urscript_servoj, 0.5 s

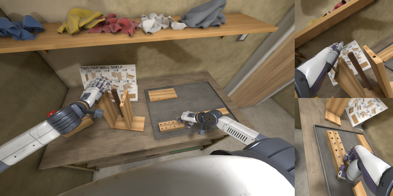R joints -26 56 -6 110 67 -38 -31, 362 -333 48, 0 0 -100, 76 65 0, 10, tips 18 30 106, 18 65 107, 6 44 74, -10 40 66, -21 39 59. L joints 39 55 -58 135 9 -58 70, 502 114 306, 41 -28 -87, -86 19 -47, 29, tips 56 -104 74, 27 -144 97, 4 -153 102, -18 -145 97, -40 -123 85. Torso joints 873. Base. Head -14 52. Camera 123 -18 737, 60 -15 -79, -24 -97 0
servoj([-0.4451, 0.9821, -0.1051, 1.9222, 1.1609, -0.6703, -0.5401]) # right
rq_move(230) # right
set_thumb([0.018, 0.030, 0.106]) # right
set_index([0.018, 0.065, 0.107]) # right
set_middle([0.006, 0.044, 0.074]) # right
set_ring([-0.010, 0.040, 0.066]) # right
set_little([-0.021, 0.039, 0.059]) # right
servoj([0.6853, 0.9588, -1.0162, 2.3594, 0.1574, -1.0123, 1.2297]) # left
rq_move(177) # left
set_thumb([0.056, -0.104, 0.074]) # left
set_index([0.027, -0.144, 0.097]) # left
set_middle([0.004, -0.153, 0.102]) # left
set_ring([-0.018, -0.145, 0.097]) # left
set_little([-0.040, -0.123, 0.085]) # left
set_torso([0.873])
set_base([0.000, 0.000, 0.0000])
set_head([-0.2429, 0.9085])

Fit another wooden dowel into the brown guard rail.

servoj([-0.4204, 0.9591, -0.1368, 1.8867, 1.1580, -0.6590, -0.5658]) # right
rq_move(229) # right
set_index([0.018, 0.065, 0.108]) # right
set_ring([-0.010, 0.040, 0.065]) # right
servoj([0.6859, 0.9582, -1.0164, 2.3575, 0.1584, -1.0112, 1.2291]) # left
set_index([0.027, -0.143, 0.097]) # left
set_ring([-0.017, -0.144, 0.098]) # left
set_head([-0.2412, 0.9079])
